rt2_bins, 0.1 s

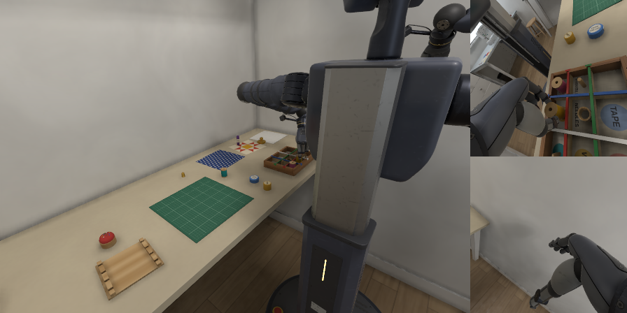R 500 -60 402, 0 0 -100, 99 15 0, 96, tips 15 -12 123, 21 106 124, 4 106 125, -13 107 122, -28 104 102. L 313 323 60, -1 -2 -100, 86 50 -2, 12, tips 16 -29 124, 16 -67 125, 7 -45 63, -10 -43 56, -22 -42 51. Base. Camera -635 -127 542, 66 62 -42, 66 -75 -6

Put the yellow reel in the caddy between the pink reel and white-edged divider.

0 128 128 128 128 128 128 0 128 128 128 128 128 128 128 128 128 128 128 128 128 128 128 128 128 126 128 128 128 255 128 128 128 128 128 128 128 128 128 128 128 128 128 128 128 128 128 128
